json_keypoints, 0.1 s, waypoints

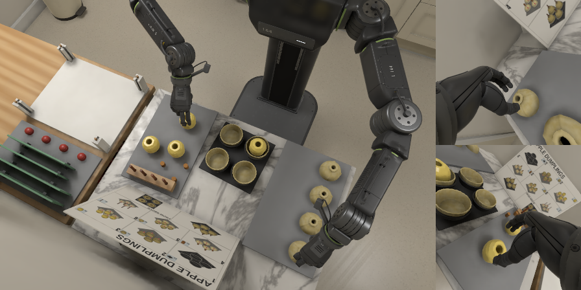R 466 -196 105, 0 1 -100, 94 35 0, 64, tips 13 1 105, 20 77 105, 5 78 105, -8 34 55, -18 33 50. L 711 305 85, 0 0 -100, -94 34 0, 33, tips 12 -16 105, 20 -62 105, 5 -62 105, -8 -34 56, -18 -33 51. Base. Camera 839 145 1017, -31 -20 -93, -44 90 -5
{"right": {"points": [466.0, -197.0, 224.6, 426.9, -210.9, 104.4, 505.7, -181.6, 104.8], "thumb": [12.6, 0.9, 104.5], "index": [20.1, 77.4, 105.3], "middle": [5.1, 77.7, 105.4], "ring": [-8.4, 34.2, 55.0], "little": [-18.0, 32.6, 49.9]}, "left": {"points": [711.1, 305.3, 205.1, 685.6, 314.5, 85.2, 735.8, 296.5, 85.0], "thumb": [12.5, -16.2, 104.7], "index": [19.8, -62.2, 105.0], "middle": [5.0, -62.0, 105.1], "ring": [-8.2, -34.3, 55.6], "little": [-18.0, -32.7, 50.6]}, "base": [0.0, 0.0, 0.000]}

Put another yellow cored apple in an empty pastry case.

{"right": {"points": [468.6, -209.9, 218.5, 428.9, -224.1, 98.6, 508.0, -195.4, 98.5], "thumb": [12.7, 1.6, 104.5], "index": [20.0, 76.7, 105.6], "middle": [5.1, 77.4, 105.4], "ring": [-8.4, 34.1, 54.7], "little": [-17.7, 32.6, 49.9]}, "left": {"points": [711.2, 305.6, 204.8, 685.9, 314.9, 84.9, 735.8, 296.8, 84.8], "thumb": [12.4, -16.5, 104.2], "index": [20.1, -62.0, 104.9], "middle": [5.5, -62.0, 105.3], "ring": [-8.3, -34.1, 55.2], "little": [-18.0, -33.3, 49.6]}, "base": [0.6, 0.7, 0.000]}
